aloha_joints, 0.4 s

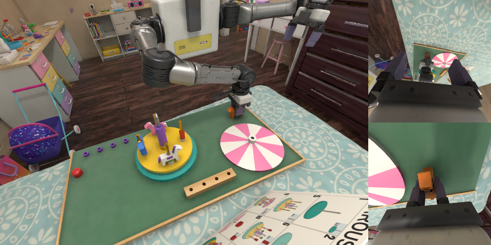R joints 88 9 -107 97 86 -73 4, 450 48 48, 0 0 -100, -100 8 0, 24. L joints 87 70 -66 118 108 -99 -36, 419 321 290, 1 -24 -97, 100 4 0, 94. Torso joints 165. Base. Camera 926 -345 542, -70 20 -68, 36 93 -9
[1.526, 1.215, -1.146, 2.058, 1.894, -1.721, -0.620, 1.00, 1.537, 0.155, -1.862, 1.695, 1.499, -1.279, 0.064, 0.26, 0.165, 0.000, 0.000, 0.000]

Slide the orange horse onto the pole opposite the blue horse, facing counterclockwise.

[1.526, 1.215, -1.146, 2.058, 1.894, -1.721, -0.620, 1.00, 1.541, 0.159, -1.858, 1.700, 1.503, -1.284, 0.064, 0.09, 0.165, 0.000, 0.000, 0.000]
